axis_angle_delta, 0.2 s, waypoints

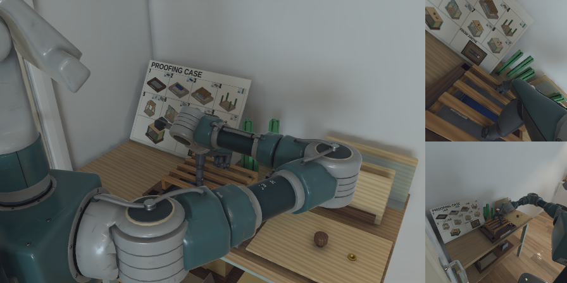R 532 -152 95, -1 0 -100, 93 -38 -1, 81, tips 16 -1 125, 24 94 126, 7 94 125, -10 43 56, -22 42 51. Base. Camera -279 -318 662, 86 17 -49, 18 -98 -1

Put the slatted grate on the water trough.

position: 0.0 0.0 -0.1; rotation: 0.87 -0.49 0.09 0.3; gripper: 6.6; thumb: 0.0 2.4 0.0; index: -0.1 -1.2 0.1; middle: 0.0 -1.3 -0.1; ring: 0.0 0.0 0.0; little: 0.1 -0.1 0.1
base: 0.0 0.0 0.0
